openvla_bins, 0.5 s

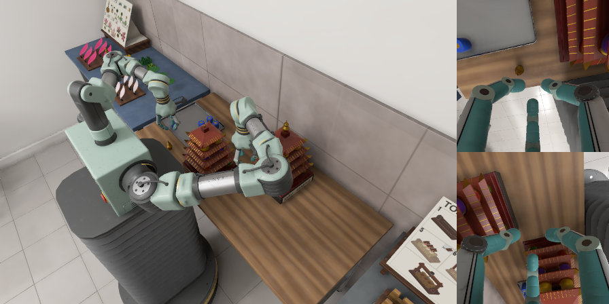R 66 24 1158, 6 68 73, -99 -3 11, 41, tips 0 -29 146, 25 14 147, -25 14 147. L -271 -123 1411, 7 67 74, 83 37 -42, 27, tips 0 22 146, 18 -10 146, -18 -11 145. Base. Camera 1118, -6 -68 -73

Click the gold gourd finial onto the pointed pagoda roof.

128 128 128 128 128 128 74 128 128 128 128 128 128 128 128 128 105 160 185 127 124 126 57 128 128 128 128 128 128 128 128 128 128 128 128
